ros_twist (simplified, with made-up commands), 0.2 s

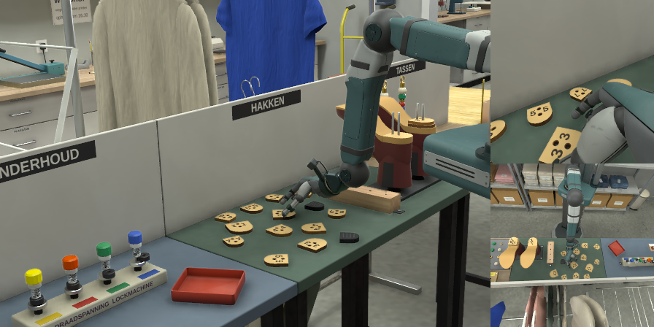R 613 269 828, 30 70 -65, 92 -39 0, 50, tips 15 1 125, 15 89 125, 6 44 70. Base. Camera -924 1005 1440, 89 -36 -28, -39 -92 -4

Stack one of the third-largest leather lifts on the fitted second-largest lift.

twist: {linear: {x: 0.001, y: 0.004, z: 0.001}, angular: {x: 0.51, y: -0.22, z: -0.20}}
gripper: {position: 0.050}
thumb: {thumb_x: 0.000, thumb_y: 0.007, thumb_z: 0.001}
index: {index_x: 0.000, index_y: -0.005, index_z: 0.001}
middle: {middle_x: 0.000, middle_y: 0.000, middle_z: 0.005}
cmd_vel: {linear: {x: 0.000, y: 0.000}, angular: {z: 0.00}}
